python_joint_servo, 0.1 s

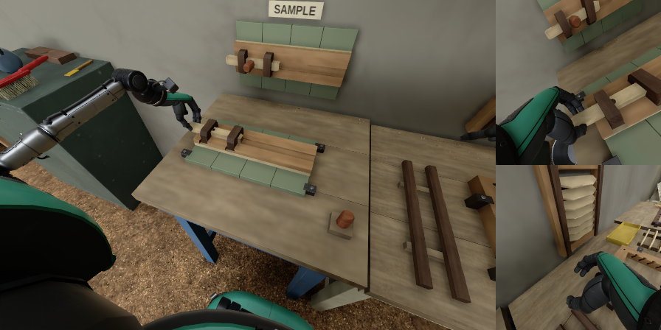R joints 34 30 -9 101 5 -80 88, 639 -339 142, 58 27 -77, 42 -91 0, 48, tips 15 15 125, 24 78 125, 6 78 125, -10 40 66, -21 39 59. L joints 27 68 -18 92 75 -58 10, 537 410 63, -3 -21 -98, -100 2 2, 20, tips 15 -29 124, 24 -65 125, 6 -64 125, -10 -42 56, -22 -42 51. Torso joints 259. Base. Head 22 44. Camera 122 31 468, 59 27 -76, 37 -93 -4
right.servo_j([0.601, 0.517, -0.155, 1.763, 0.091, -1.392, 1.535])
right.gripper.move(0.048)
right.move_thumb(0.015, 0.015, 0.125)
right.move_index(0.024, 0.078, 0.125)
right.move_middle(0.006, 0.078, 0.125)
right.move_ring(-0.010, 0.040, 0.066)
right.move_little(-0.021, 0.039, 0.059)
left.servo_j([0.469, 1.181, -0.310, 1.603, 1.315, -1.009, 0.172])
left.gripper.move(0.020)
left.move_thumb(0.015, -0.029, 0.124)
left.move_index(0.024, -0.065, 0.125)
left.move_middle(0.006, -0.064, 0.125)
left.move_ring(-0.010, -0.042, 0.056)
left.move_little(-0.022, -0.042, 0.051)
torso.move(0.259)
base.move(0.000, 0.000, 0.000)
head.move(0.379, 0.770)

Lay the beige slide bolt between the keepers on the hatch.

right.servo_j([0.601, 0.517, -0.155, 1.761, 0.092, -1.391, 1.534])
right.move_index(0.024, 0.079, 0.125)
right.move_middle(0.006, 0.079, 0.125)
right.move_ring(-0.010, 0.040, 0.065)
left.servo_j([0.478, 1.166, -0.327, 1.649, 1.271, -1.015, 0.235])
left.gripper.move(0.005)
left.move_thumb(0.018, -0.058, 0.113)
left.move_index(0.022, -0.050, 0.120)
left.move_middle(0.005, -0.050, 0.119)
left.move_ring(-0.011, -0.042, 0.056)
